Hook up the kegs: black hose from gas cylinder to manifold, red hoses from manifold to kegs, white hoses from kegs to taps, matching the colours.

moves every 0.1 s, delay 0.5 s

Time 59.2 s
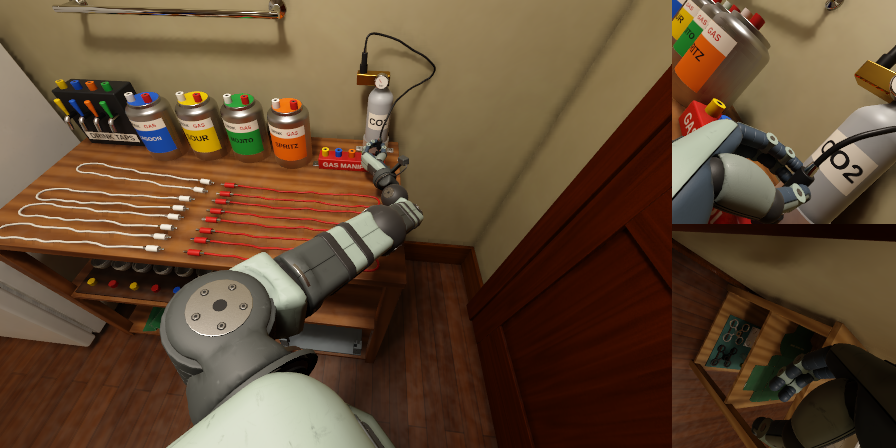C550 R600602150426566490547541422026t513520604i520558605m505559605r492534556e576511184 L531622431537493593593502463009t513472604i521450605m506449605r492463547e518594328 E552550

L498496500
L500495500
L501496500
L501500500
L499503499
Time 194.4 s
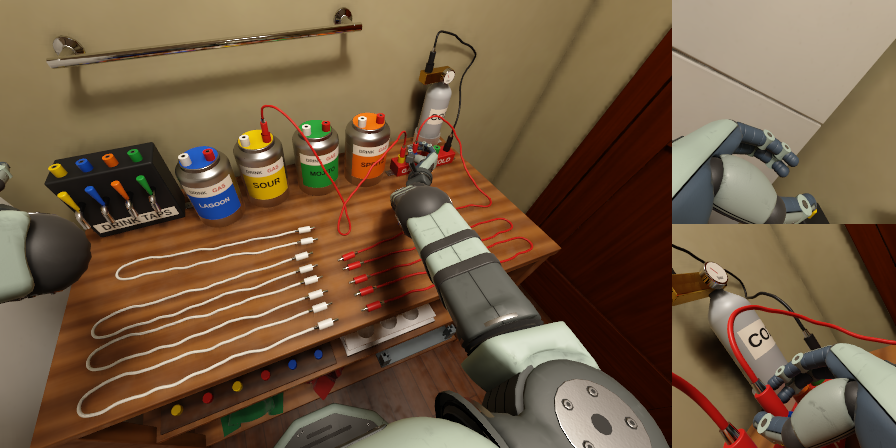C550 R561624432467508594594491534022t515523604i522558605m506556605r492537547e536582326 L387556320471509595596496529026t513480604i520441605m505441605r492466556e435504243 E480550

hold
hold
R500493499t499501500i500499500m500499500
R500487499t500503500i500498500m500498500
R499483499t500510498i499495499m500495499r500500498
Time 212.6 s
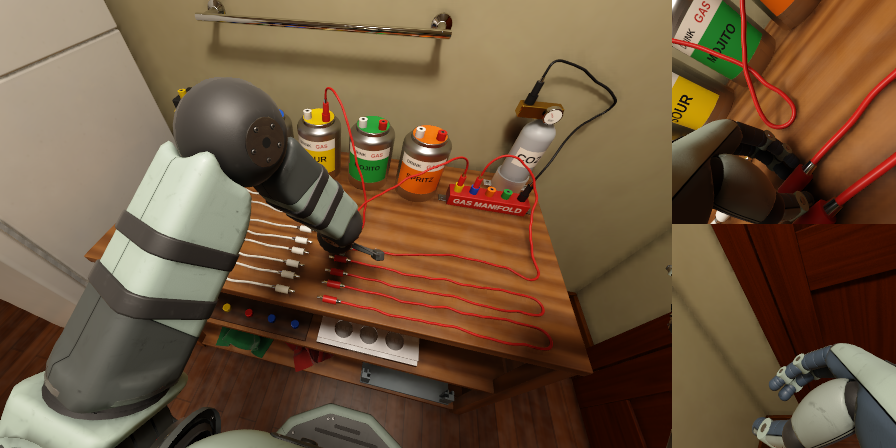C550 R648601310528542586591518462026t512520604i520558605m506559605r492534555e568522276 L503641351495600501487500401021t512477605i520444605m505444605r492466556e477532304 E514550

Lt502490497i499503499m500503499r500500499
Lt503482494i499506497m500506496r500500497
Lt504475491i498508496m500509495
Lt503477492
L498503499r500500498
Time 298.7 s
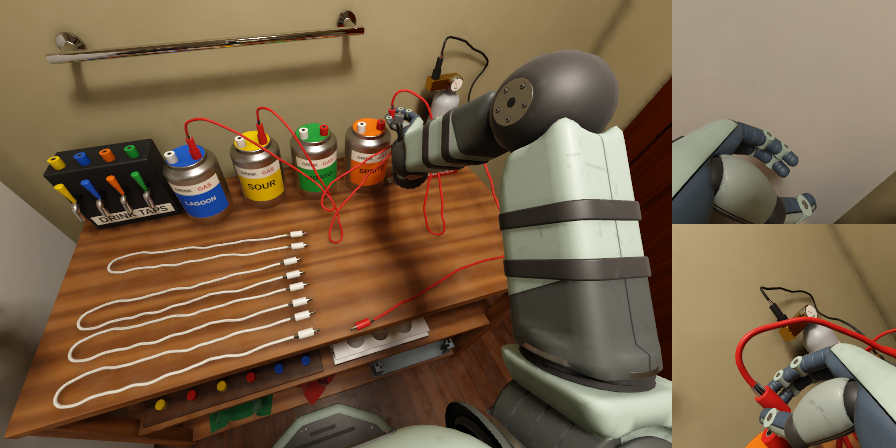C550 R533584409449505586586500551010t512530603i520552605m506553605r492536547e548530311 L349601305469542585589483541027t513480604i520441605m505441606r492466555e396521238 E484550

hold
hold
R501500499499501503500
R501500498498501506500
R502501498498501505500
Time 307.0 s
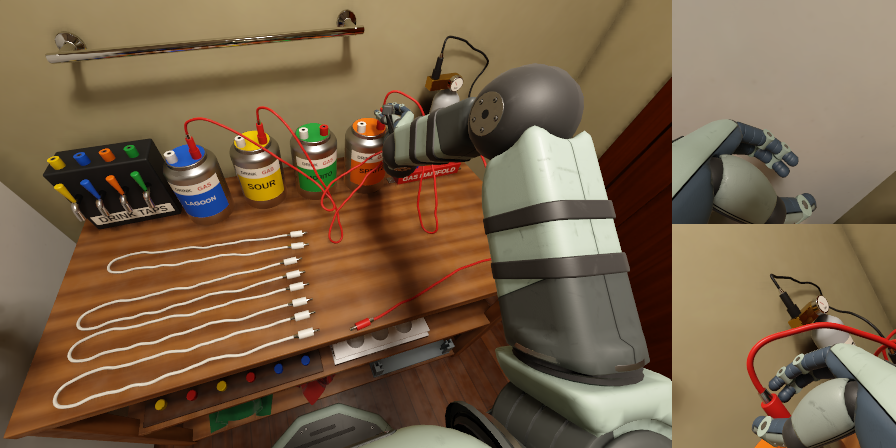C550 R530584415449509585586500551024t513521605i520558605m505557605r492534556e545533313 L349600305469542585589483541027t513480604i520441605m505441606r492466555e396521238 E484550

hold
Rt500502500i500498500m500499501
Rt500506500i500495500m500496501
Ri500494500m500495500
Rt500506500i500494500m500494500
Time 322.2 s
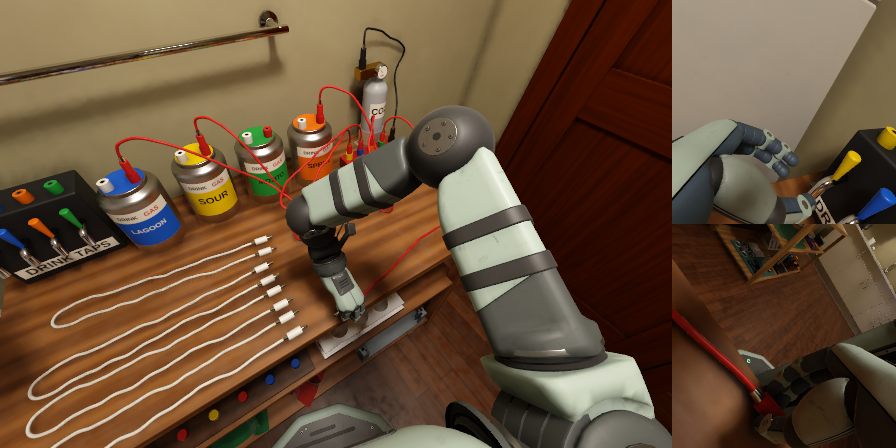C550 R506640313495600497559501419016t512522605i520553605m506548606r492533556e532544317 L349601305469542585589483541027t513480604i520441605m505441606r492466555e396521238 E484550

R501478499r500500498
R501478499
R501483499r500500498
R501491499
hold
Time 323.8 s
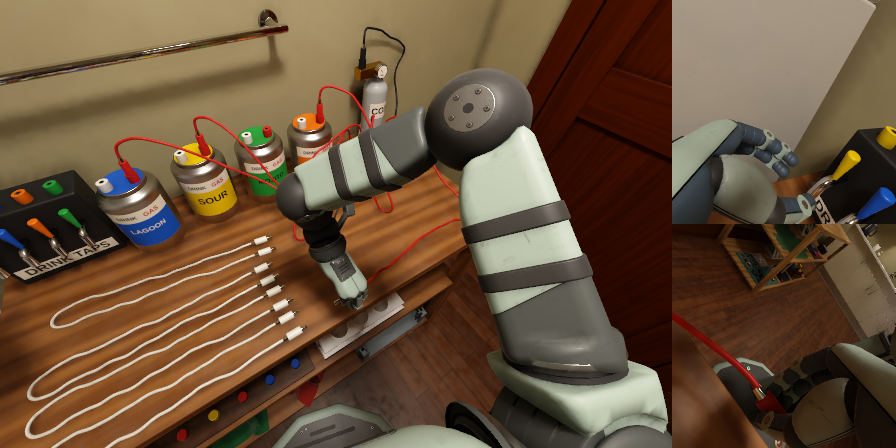C550 R506624313496600503564505423010t513525604i519549604m504547605r492535547e533531310 L349601305469542585589483541027t513480604i520441605m505441606r492466555e396521238 E484550

R497456508516488499500
R496461511516488499500
R495466514515487499500
R494472518516487499500
R493479521516488499500t500522492
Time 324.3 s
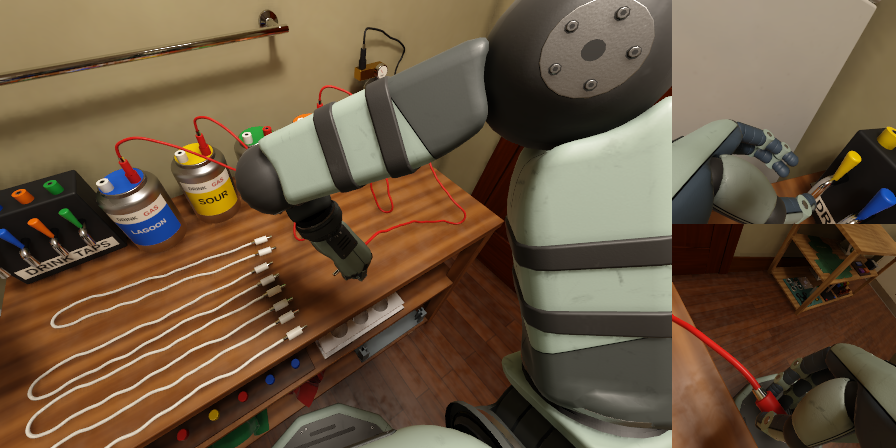C550 R505597316494596528578522441010t513525604i519549604m504547605r492536547e533512290 L349601305469542585589483541027t513480604i520441605m505441606r492466555e396521238 E484550

R491486525516488499500
R490492528516488499500
R488497531516487500500
R488500533516487500500
R488501534516488499500e494507518
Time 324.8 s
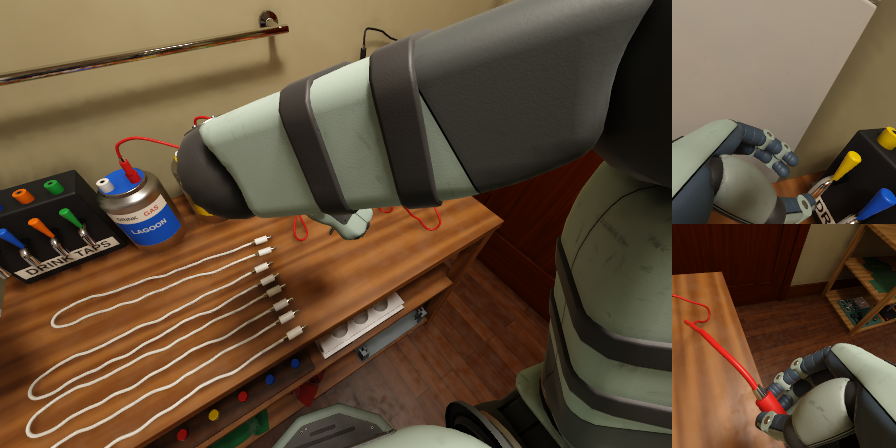C550 R501577323487584552589533469010t513525604i519549604m504547605r492536547e531504272 L349601305469542585589483541027t513480604i520441605m505441606r492466555e396521238 E484550

R488501533516488499500e494509520
R487501534516487499500
R488501534516487499500
R488501534516488500500
R488501534516487500500
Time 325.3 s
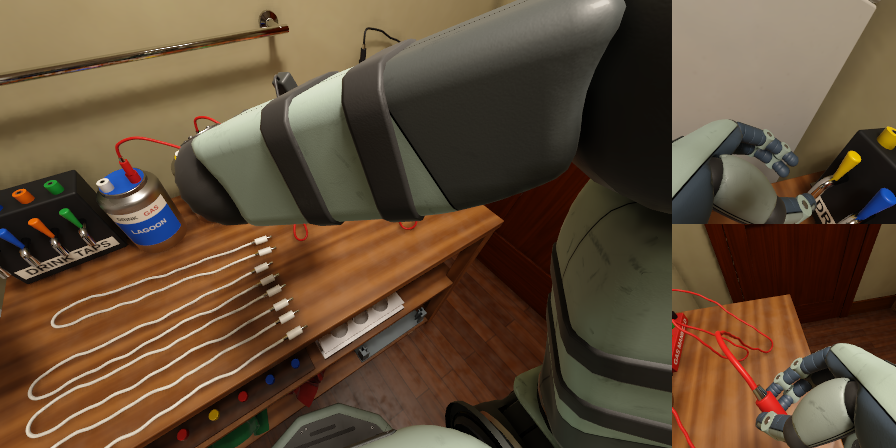C550 R495573339474567570593537500010t512525604i519549604m504547605r492536547e528504271 L349601305469542585589483541027t513480604i520441605m505441606r492466555e396521238 E484550

R488501534516487499500e496514525
R488501535516487499500t499521492i499490496e497517528
R488501536516488500500e495518525
R487501535516488500500
R487502535516487499500
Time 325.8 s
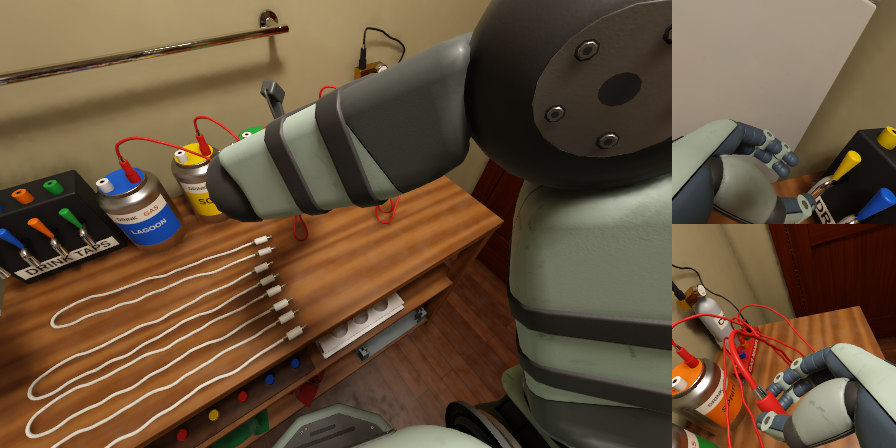C550 R487573358459546579591530530010t512525604i519549604m504547605r492536547e524509279 L349601305469542585589483541027t513480604i520441605m505441606r492466555e396521238 E484550

R487504535516487499500
R488508534515489500500
R488514529512491500500
R490519521508493500500
R493521512504496500500
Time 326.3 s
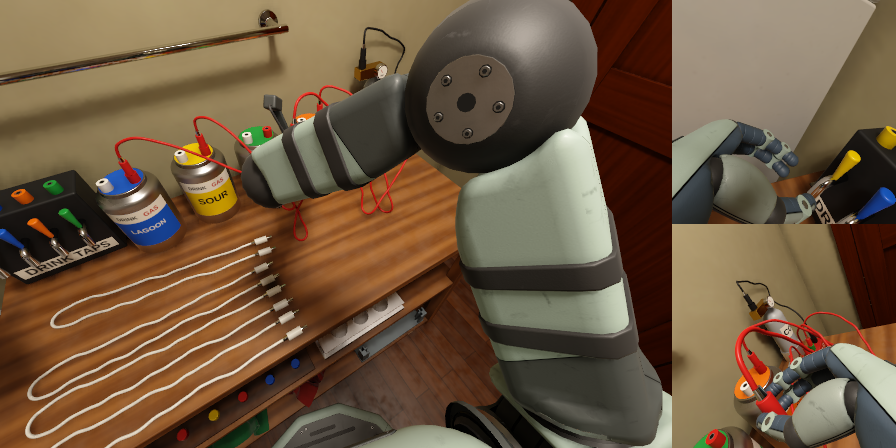C550 R480573377442525578581517556010t512525604i520549604m504547605r492536547e521517291 L349601305469542585589483541027t513480604i520441605m505441606r492466555e396521238 E484550

R497516504
Re500509507
R501501499
hold
hold
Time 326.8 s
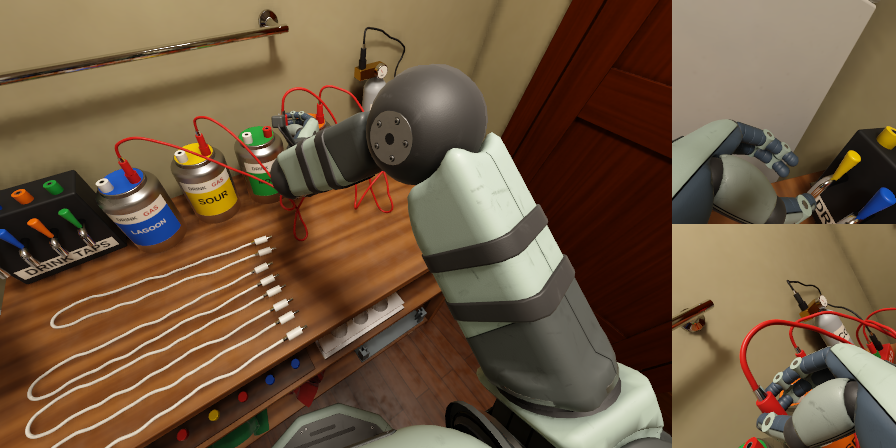C550 R473579393429509570570501572010t511525604i520549604m504547605r492536547e518530302 L349601305469542585589483541027t513480604i520441605m505441606r492466555e396521238 E484550

hold
hold
hold
hold
hold
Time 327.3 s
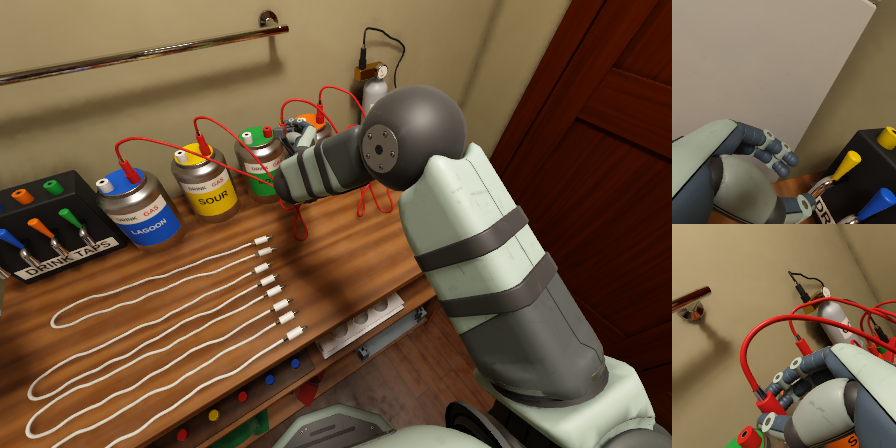C550 R471583394428508569569500572010t511525604i520548604m504547605r492536547e517534305 L349601305469542585589483541027t513480604i520441605m505441606r492466555e396521238 E484550

hold
hold
R495498506
R488497514501500499500
R481498521501500498500e494520509
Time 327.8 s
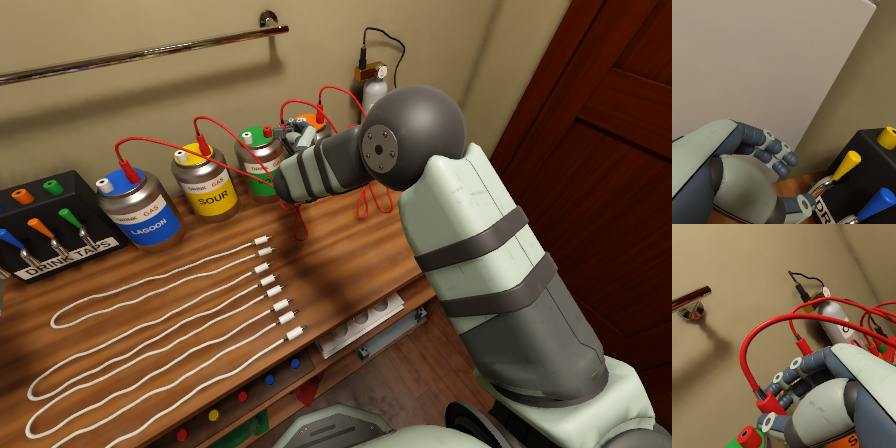C550 R471583394428508569569500572010t511525604i520548604m504548605r492536547e517534305 L349601305469542585589483541027t513480604i520441605m505441606r492466555e396521238 E484550

R480498523500500497500e494524511
R482499522
R484499517
R488500511e496520507
R493500506t502522492i498490496m501487493e500515507
R499500503
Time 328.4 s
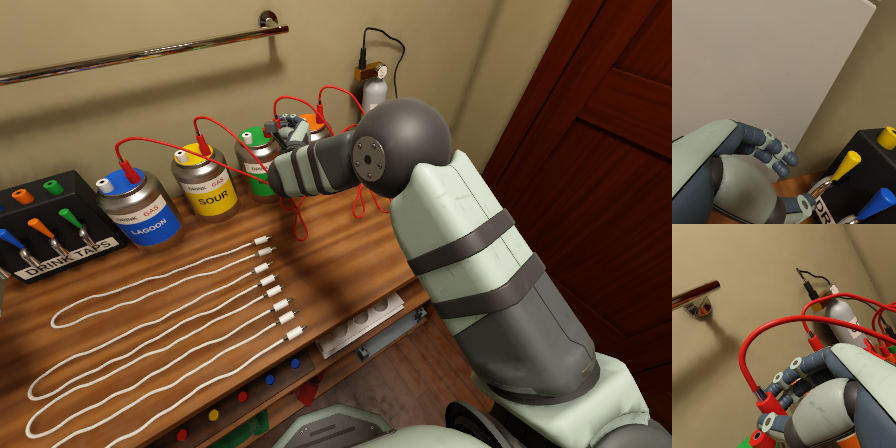C550 R466583399428508569569498572010t511525604i520548604m504548605r492536547e515538307 L349601305469542585589483541027t513480604i520441605m505441606r492466555e396521238 E484550

Rm500488494
Rm497491496
hold
R501499499t503522492i498492497m498490495
Rm499488494
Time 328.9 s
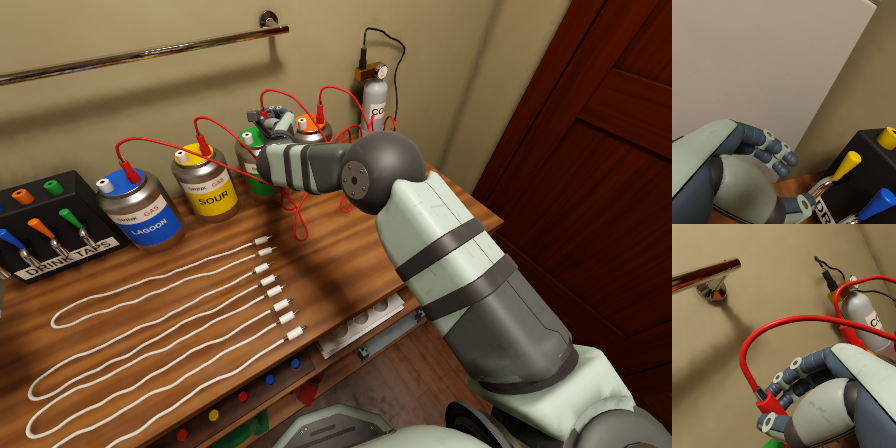C550 R459583408428510569569498572010t511525604i520548604m505548605r492536547e513548310 L349601305469542585589483541027t513480604i520441605m505441606r492466555e397521238 E484550

R501499499499500500500
R501500499494500500500
R502500499491500501500
R502501499493500501500
R502503499
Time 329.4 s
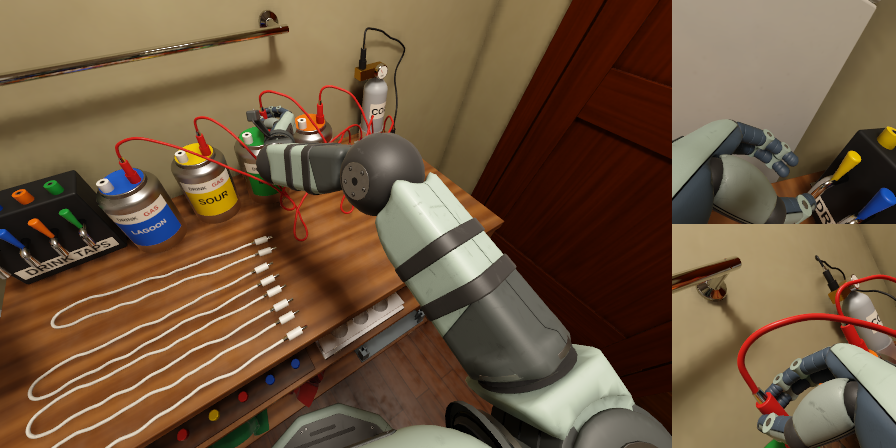C550 R458583408428510569569498572010t510525604i519547604m506548606r492536547e513548310 L349601305469542585589483541027t513480604i520441605m505441606r492466555e396521238 E484550

R502504499
R501505499
R501505499
hold
hold
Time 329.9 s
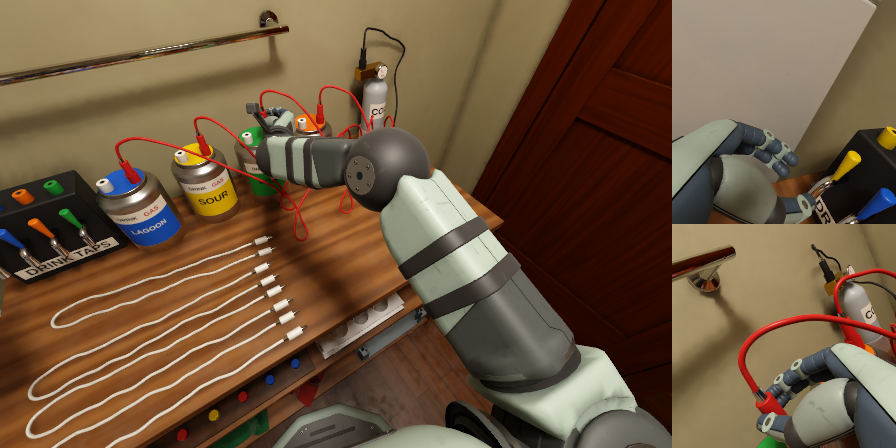C550 R458584408428515568569505572010t511525604i519548604m507548606r492536547e514547310 L349601305469542585589483541027t513480604i520441605m505441606r492466555e396521238 E484550

R501500499
R501496499
R502495498
R503496497
R503499497
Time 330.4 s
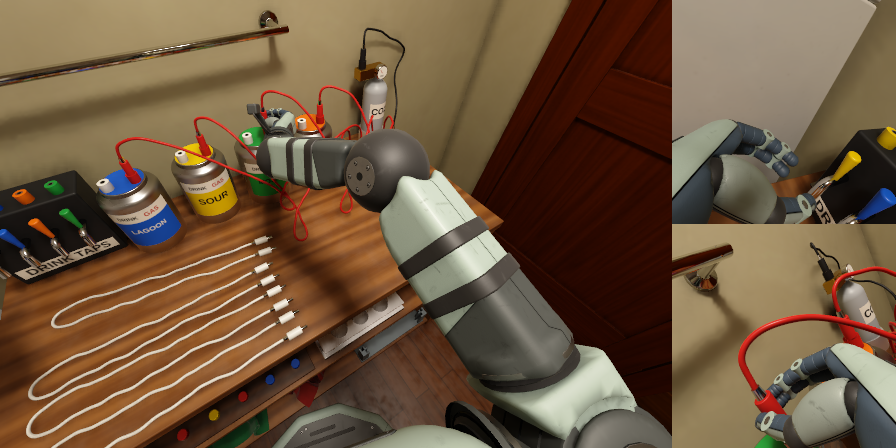C550 R458584409428515568569505572010t512525604i519548604m507548606r492536547e514547311 L349601305469542585589483541027t513480604i520441605m505441606r492466555e396521238 E484550

R502502498
R501504499
R501504499
hold
Rt503522492i499492497m498488493
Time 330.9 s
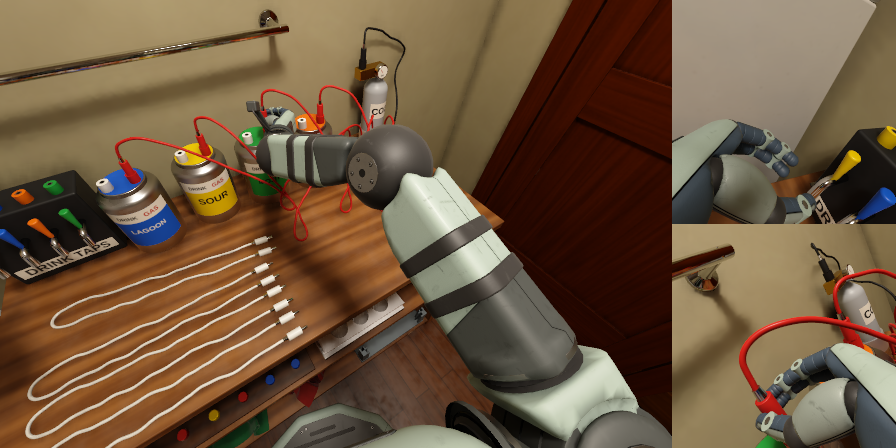C550 R459583408428516568569505572010t512525604i518548604m507548606r492536547e515546310 L349601305469542585589483541027t513480604i520441605m505441606r492466555e396521238 E484550

hold
hold
R501503498501500499500t503523491i499491496
R501505498502500498500t503524491m496487493
R501506498502500498500
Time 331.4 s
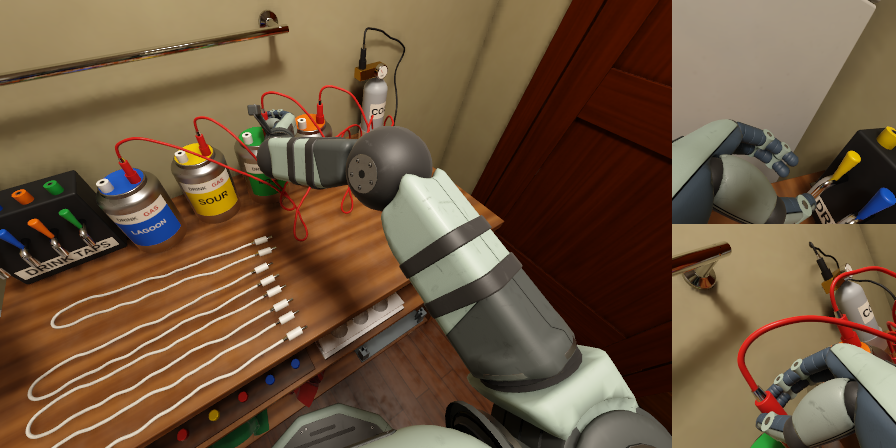C550 R459584408428516568569505572010t512525604i518548604m507548606r492536547e514546310 L349601305469542585589483541027t513480604i520441605m505441606r492466555e396521238 E484550

R500507499m497486492
R500509499
R500509498499500500500
R500508498
Rt499522491i498488495
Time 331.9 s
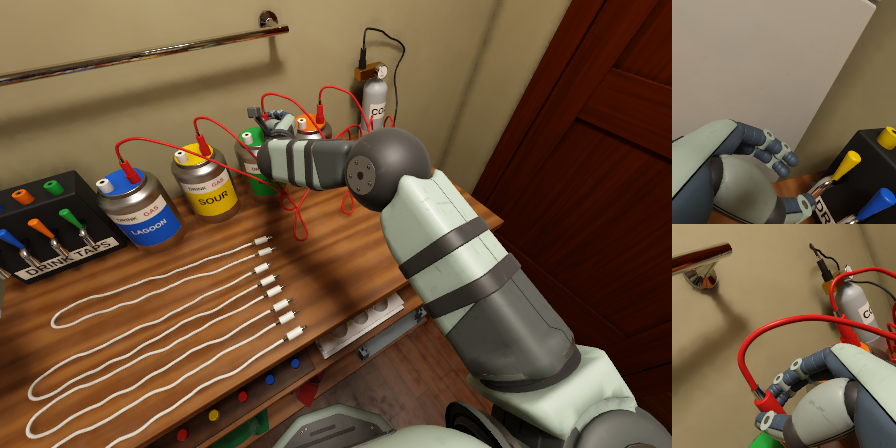C550 R459585408429515568569503572010t513525604i519548604m507548605r492536547e514547310 L349601305469542585589483541027t513480604i520441605m505441606r492466555e396521238 E484550

hold
hold
R501502499
R502499499t499517494i500491497m499489494
R502499499t500506498i500497499m500496498
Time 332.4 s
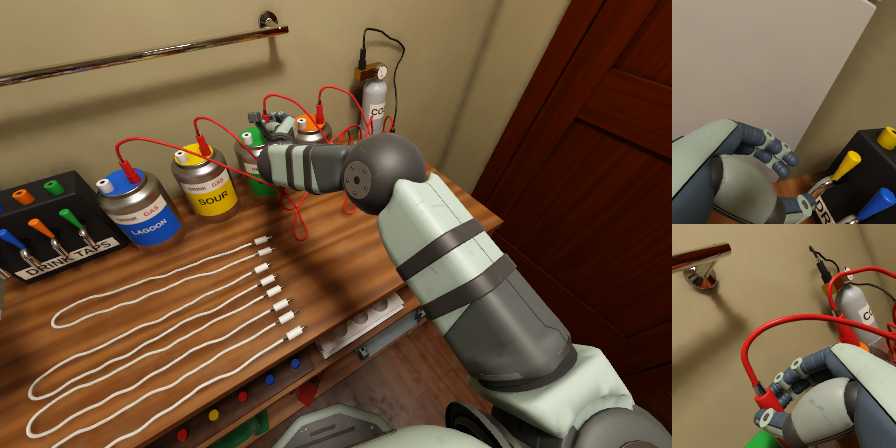C550 R459586408429514569570501572010t515526604i519549604m506548605r492536547e513549311 L349601305469542585589483541027t513480604i520441605m505441606r492466555e396521238 E484550

Rt501500500i500501500m500501500
Rt501500500
Rt501500500i499501500m500501500
Rt500500499i500501500m500501500
Rt500498500i500503500m500503500
Rt499495500i500506501m500507500r500499502
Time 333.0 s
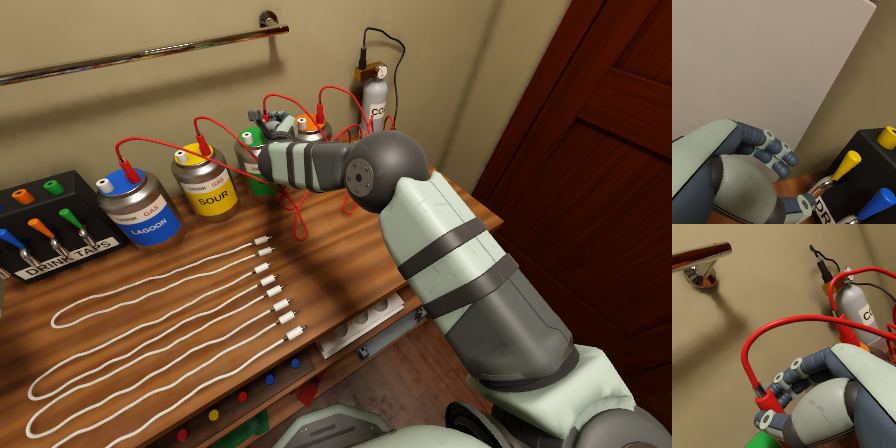C550 R459586408429515569570502572012t514525604i519549604m506548605r492536547e514548311 L349601305469542585589483541027t513480604i520441605m505441606r492466555e396521238 E484550

Rt498496500i501506500r500499504
Rt498498500i501504500r500498505
R501498499t499501500i501501500r500499505
R500495498503500502500t499501500r500499504
R499493496506500504500
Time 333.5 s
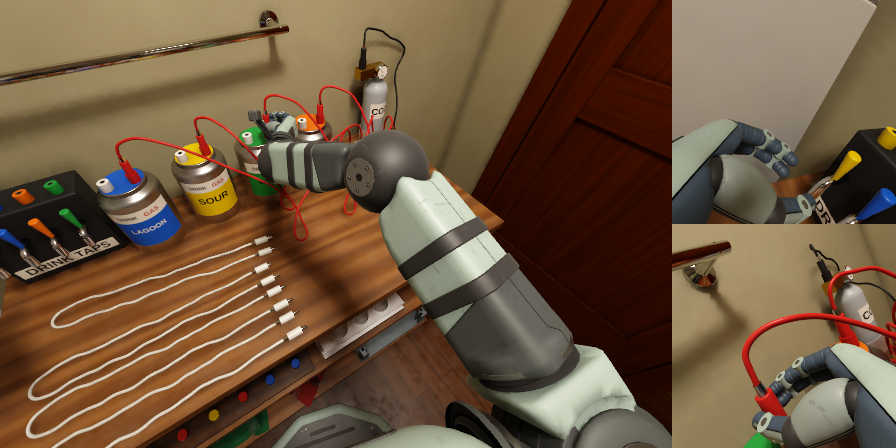C550 R459586408429515568570502572017t515523604i518552604m506552606r492536547e514548310 L349601305469542585589483541027t513480604i520441605m505441606r492466555e396521238 E484550

R499495497505500503500r500500502
Ri500501500
hold
hold
R503494499t500501500m499499499
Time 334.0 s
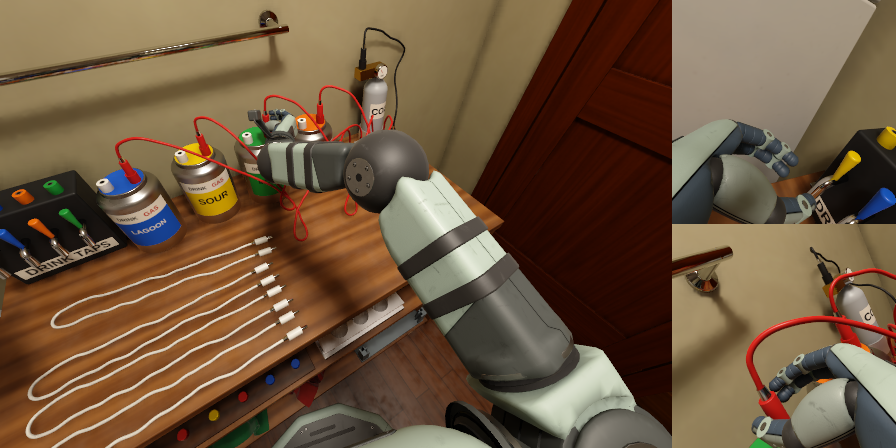C550 R459585408429512569570501572024t513521604i520557605m506557606r492534554e514548310 L349601305469542585589483541027t513480604i520441605m505441606r492466555e396521238 E484550

R504488499t501508499i500497500m499496499r500500499
R504484500t500501500i500501500m500499500r499500500
R504485500t500507498i500497499m500497499r500500499
R503490499t499497500i501500500m500502500r500500501
hold
Rt500496501i500501501
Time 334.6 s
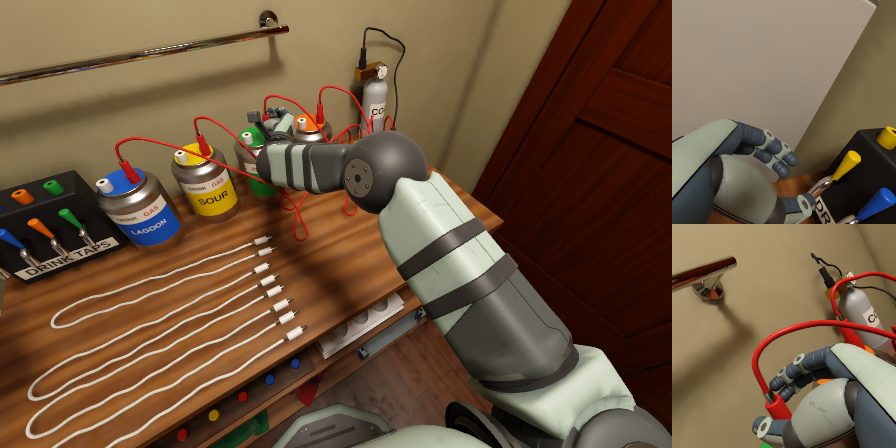C550 R459582407428509569570500572024t513521604i520558605m505557605r492534556e514548310 L349601305469542585589483541027t513480604i520441605m505441606r492466555e396521238 E484550

Rt500499501i500500501m500499501
Rt500503500i500496500m500496500
R502499499t500505500i500494500m500495500
Ri500494500m500495500
Rt500504500i500494500m500495500
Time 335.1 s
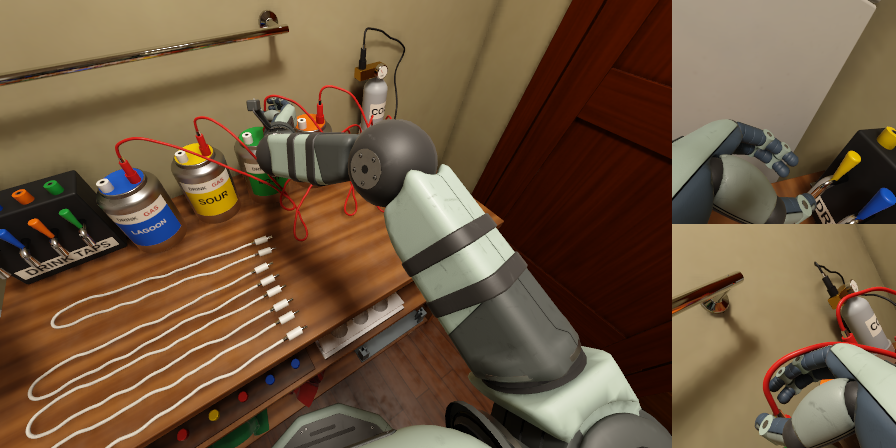C550 R460578407428509569570500572021t512523604i520557605m505556605r492534556e515544310 L349601305469542585589483541027t513480604i520441605m505441606r492466555e396521238 E484550

Rt500503500i500494500m500495500
Rt500503501i500494500m500495500
Rt500503500i500494500m500495500
R501499499t500504500i499493499m500495500
Rt500506499i499493498m500499499
Rt500506500i499494498m500500499
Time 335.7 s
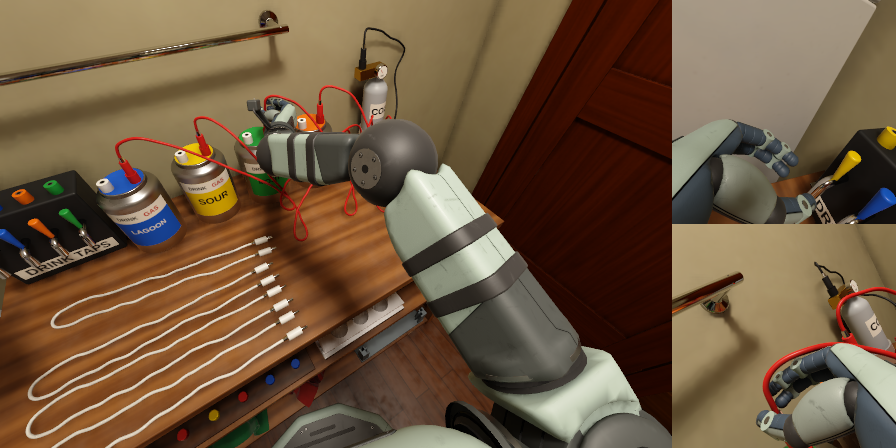C550 R460578407428509569570500572011t513527604i520550606m505550605r492534556e515544310 L349601305469542585589483541027t513480604i520441605m505441606r492466555e396521238 E484550

Rt501506498m500497498r500500499
Rt502515495i497492497m499491497r500500498
Rt503523489i495487494m499487494r500500497
Rt504527488i495486494m499486493
R499500499r500500498
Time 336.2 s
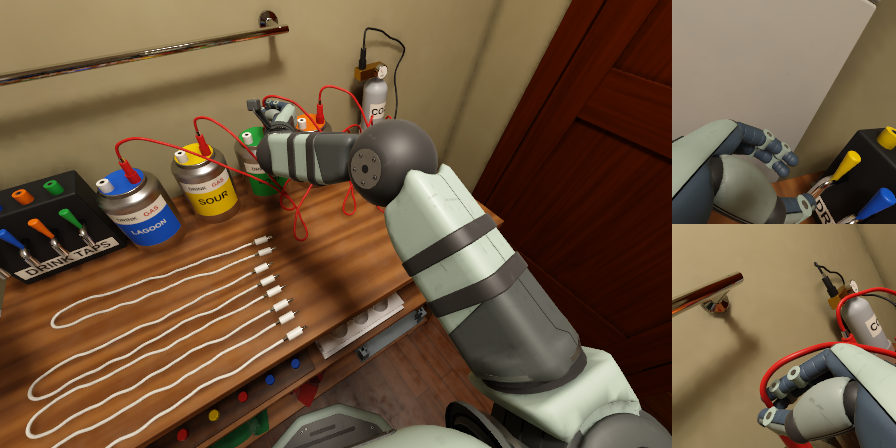C550 R460578407428509569570500572003t512529605i521543606m505545606r492534556e515544310 L349601305469542585589483541027t513480604i520441605m505441606r492466555e396521238 E484550

R497502498r500500498
R497506498r500500498
R499510498i496487494r500500498
R500513499r500500498
R500517499r500500498
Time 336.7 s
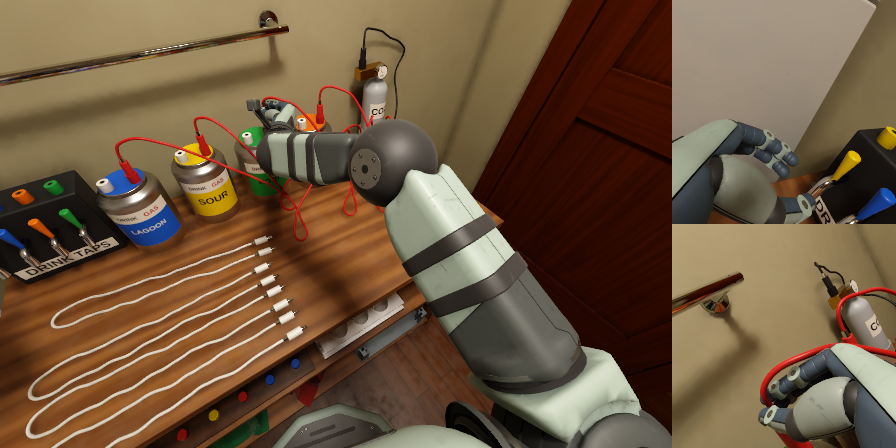C550 R460578407428509569570500572000t512530605i520541605m505544605r492534553e515544310 L349601305469542585589483541027t513480604i520441605m505441606r492466555e396521238 E484550

R499520499r500500498
R498522499r500501498
R498525499t503528487
R498529499r500501499
R498532499m499486492r500501499
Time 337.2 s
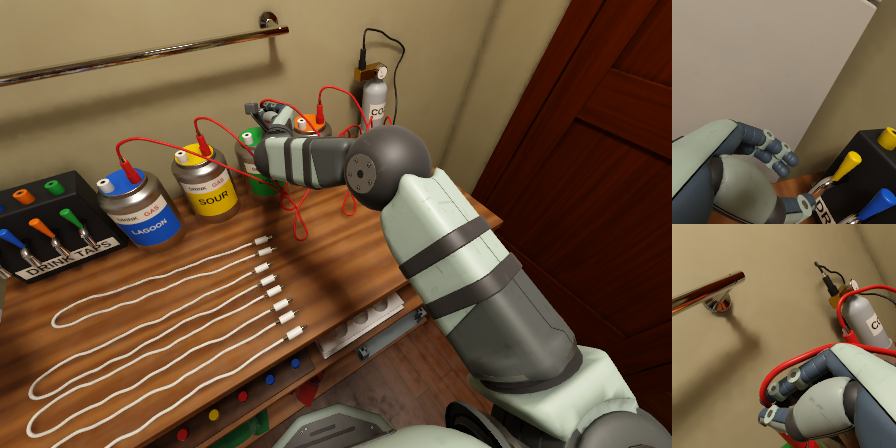C550 R458579408429507570570499572000t512530605i521540605m504544605r492534550e514546311 L349601305469542585589483541027t513480604i520441605m505441606r492466555e396521239 E484550

R497534499
R497530498r500501499
hold
R499527498m496483492
R499525498
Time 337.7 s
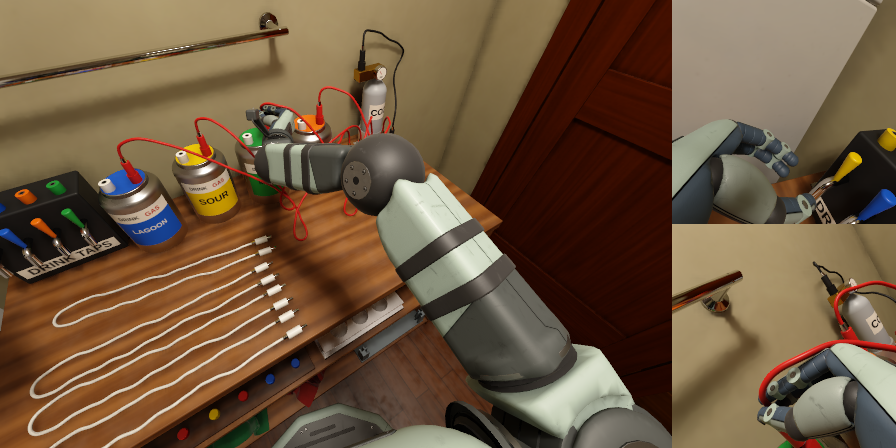C549 R458580408429505570570499571000t513530605i522540605m505545606r492535548e513549312 L348601306469541585589483541027t513480604i520441605m505441606r492466555e396522240 E484550

R500520498
R501515498m498482491
R502509498
R502504498
R503498498
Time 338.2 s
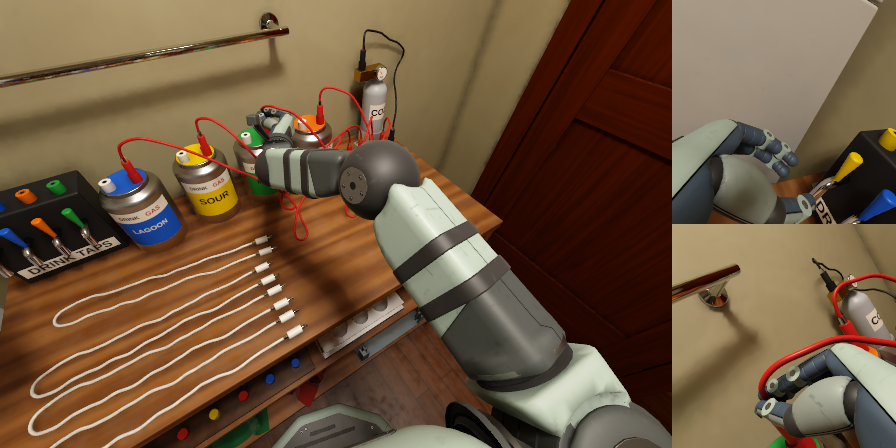C549 R458582409429504570570498571000t518532605i524543606m508547607r492536547e512551313 L348601306469542585589483541027t513480604i520441605m505441606r492466555e396522240 E484550

R503493498t498525488m499485491
R503491498t497517493i495492497m500491494r500499502
R503491498t496501498i497504500m501505498r500499504
Rt496490499i499515500m500514499r500499506
R503493497t497487500i498514499m500514499r500500506
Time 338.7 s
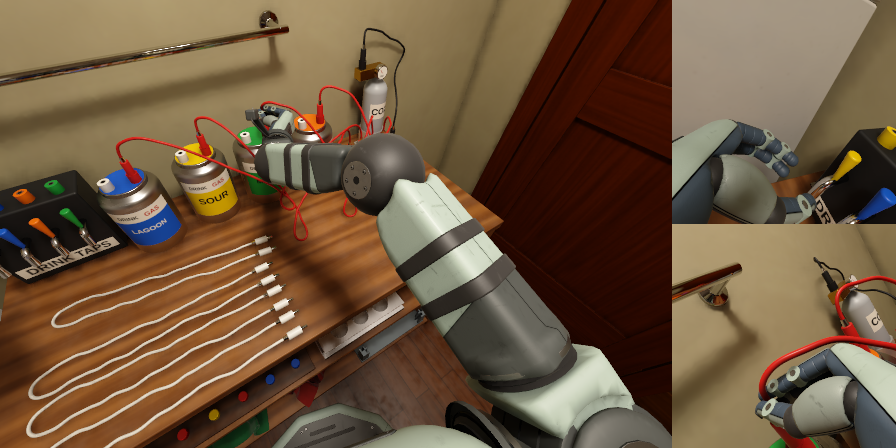C550 R458581408429507570570499572000t518532605i523543606m505545607r492536547e513548311 L349601306469542585589483541027t513480604i520441605m505441606r492466555e396521239 E484550

Rt499488500i499516499m499511500r500499505
Rt500494500m500504500
Rt500499500i499507499
hold
R503499497i500501500
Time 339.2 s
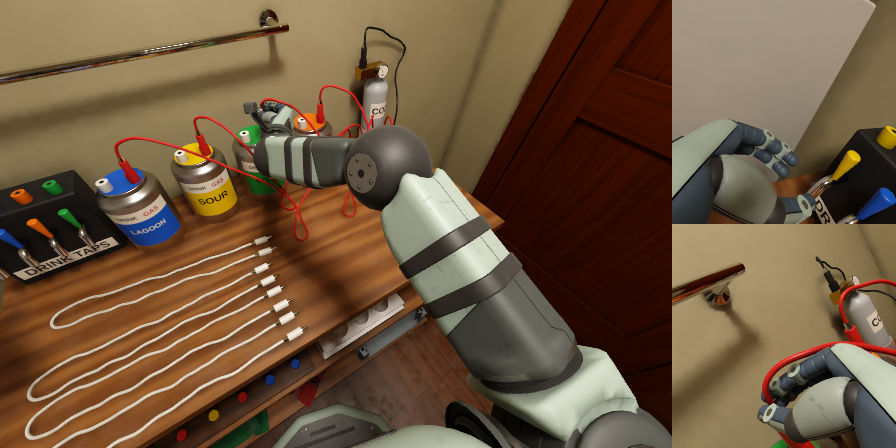C550 R458579407428509569569500572006t513529604i521546606m506549605r492535550e515546309 L349601305469542585589483541027t513480604i520441605m505441606r492466555e397521237 E484550

R507499494e500495497
R512499490i501499501
R517501485i501498501
R521502480i500497500
R525505477i500497500
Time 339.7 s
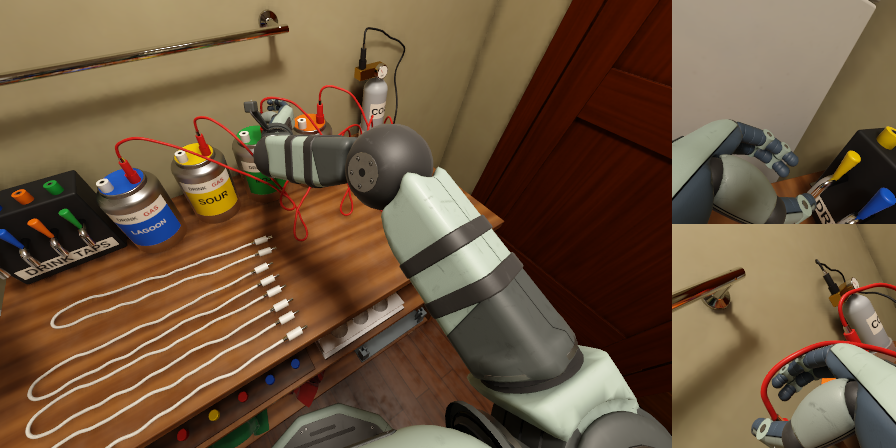C550 R458579407428509569570500572029t513519604i519562604m505559605r492534555e514546310 L349601305469542585589483541027t513480604i520441605m505441606r492466555e397521238 E484550

R525507476
R522508479
R517507484
hold
R504501497
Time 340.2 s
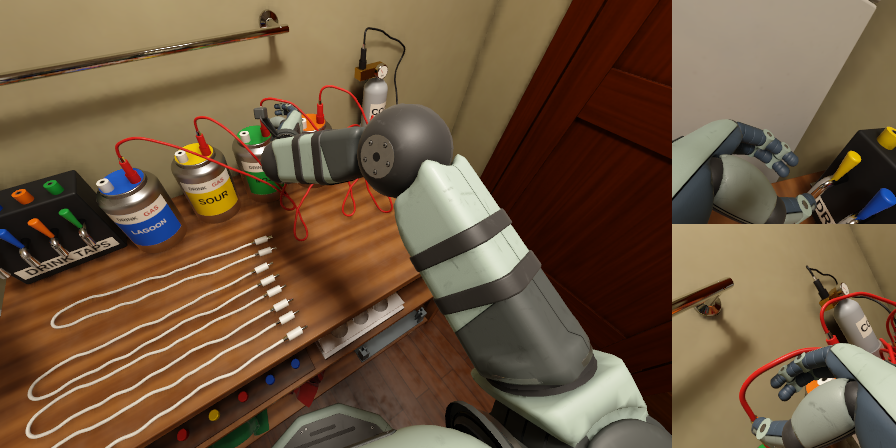C550 R464579401428509569570500572028t513520604i520561605m505559605r492534555e518539308 L349601305469542585589483541027t513480604i520441605m505441606r492466555e397521238 E484550

hold
hold
hold
hold
R509496492 L500496493497499498500
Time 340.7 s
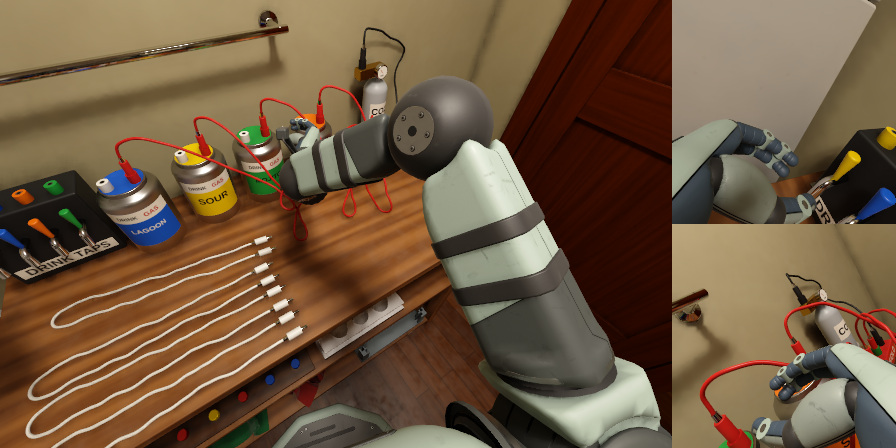C550 R473583393428509569569500572027t513520604i520559605m505559605r492534555e524533308 L349601305469542585589483541027t513480604i520441605m505441606r492466555e396521238 E484550

R518493484 L499493485493499497500
R527489475 L499489477489499495500
R534488471499499499500 L499487472486498493500
R542489472497498494500 L498486469484497492500e523479486
R547491477494498489500 L498486467483497492500e530477495
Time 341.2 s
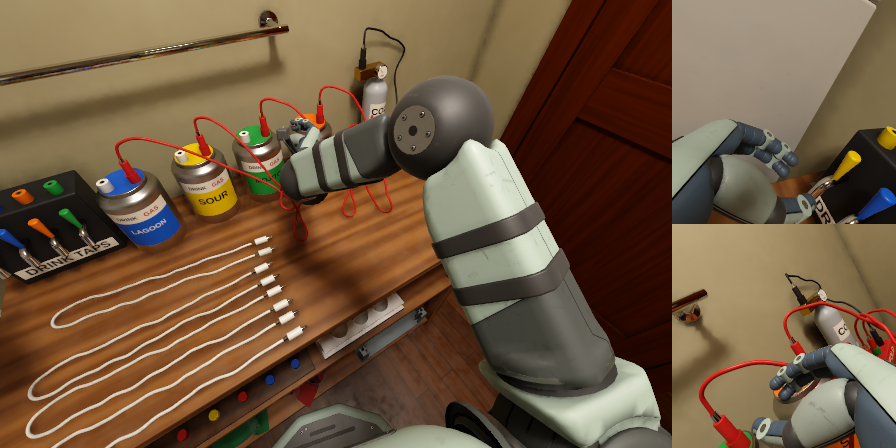C550 R474583392428509569570500572027t513520604i520559605m505559605r492534555e524533308 L349601305469542585589483541027t513480604i520441605m505441606r492466555e396521238 E484550

R546493484492497487500 L499486467482497492500e538476506
R543495489490497485500 L499486466483497491500e541479513
R540497493490496484500 L500487464484497491500e538483514
R538497494490496484500 L502488462484497490500e531488511
R537497494490496484500 L504489461484497489500e524492508
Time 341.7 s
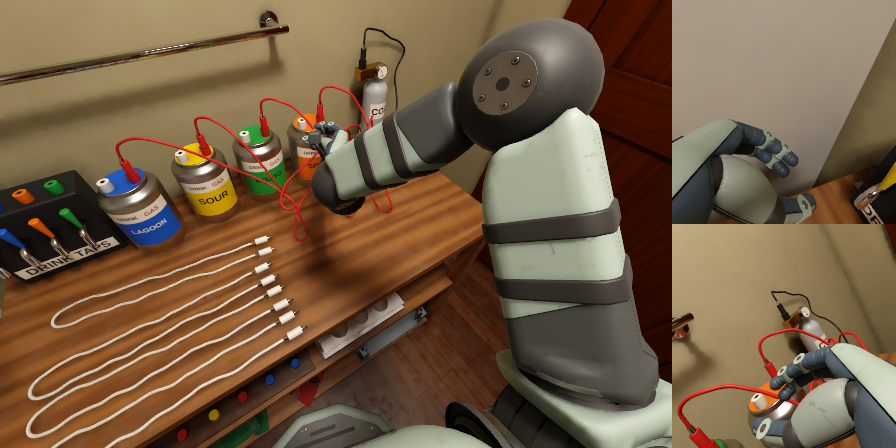C550 R490578380428515568568498573027t513520604i520559605m505559605r492534555e536522304 L347596291472564571586483549027t513480604i520441605m505441606r492466555e403513229 E484550

R537497494490496484500 L505490461484496489500e521495511
R537497495490496484500 L506491460485496488500e520498516
R537498495490496484500 L508492461486495488500e519500521
R537497496490496484500 L510492461486495487500e516502523
R536497496491496484500e516498485 L512494461487495487500e513504523
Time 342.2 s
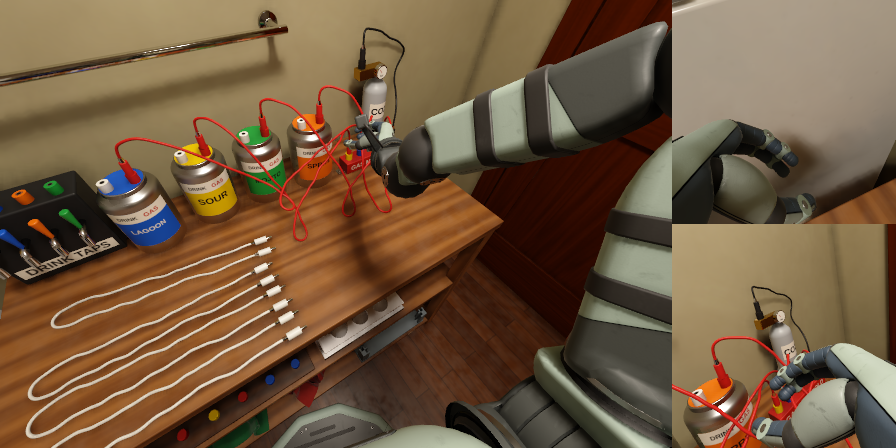C550 R511577375432545558563494578027t513520604i520559605m505559605r492534555e557510291 L347591272481586547580486559027t513480604i520441605m505441606r492466555e421503232 E484550

R531498496492497486500e536514498 L513495466490495488500e509505521
R526498496493498488500e544523505 L512496472492496490500e506505518
R526498497493498489500e537523506 L513496474492496490500e503505516
R529498496492497488500e527519504 L517497472492495488500e501504511
R532498495491497486500e521517503 L521497468492494485500e499503508
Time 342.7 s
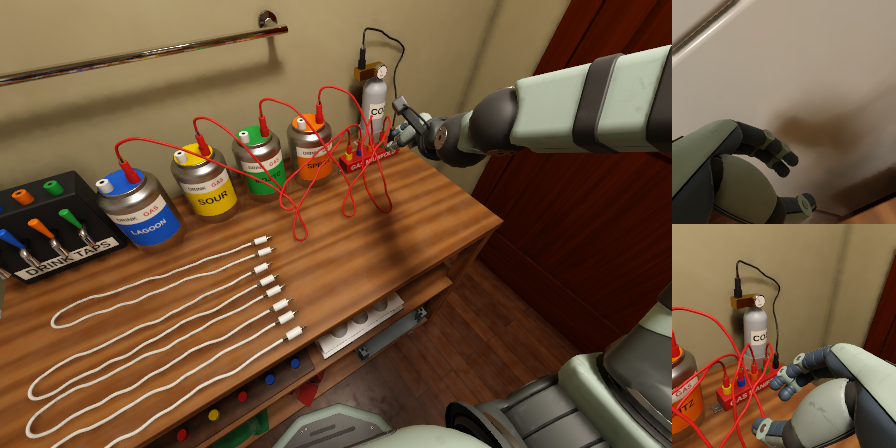C550 R531577372446572543555491583027t513520604i520559605m505559605r492534555e572508280 L351586251499598522571486569027t513480604i520441605m505441606r492466555e432502240 E484550

R531498495492497486500e513511503 L525497468493493484500
R528498495493497487500e506506502 L528497470494492483500
R522498497494497489500e503505503 L532498474496492483500
R517499498495498492500e501503503 L534500478498493483500
R510499498 L533500483500493484500
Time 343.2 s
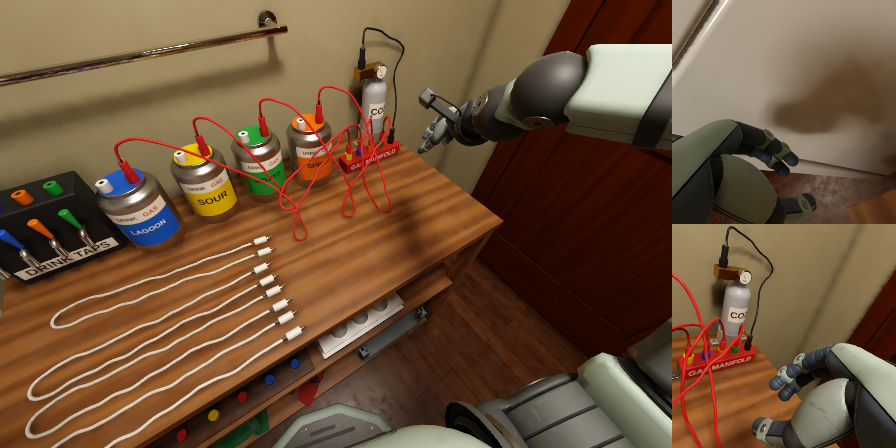C550 R546577370462588529548492587027t513520604i520559605m505559605r492534555e589517279 L359584235518598508561483577027t513480604i520441605m505441606r492466555e435504248 E484550

R504499498499500498500 L531501487501494485500
R500499499 L525501490501495489500
L518501492501496492500
L510500496500498495500
L504500498
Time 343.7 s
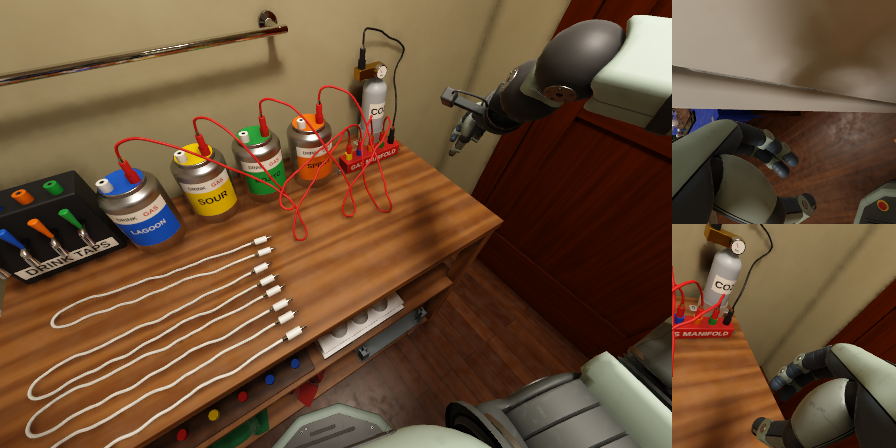C550 R559577368478596517543494590027t513520604i520559605m505559605r492534555e594521280 L376583222546589505543473586027t513480604i520441605m505441606r492466555e435505250 E484550

hold
hold
hold
hold
hold
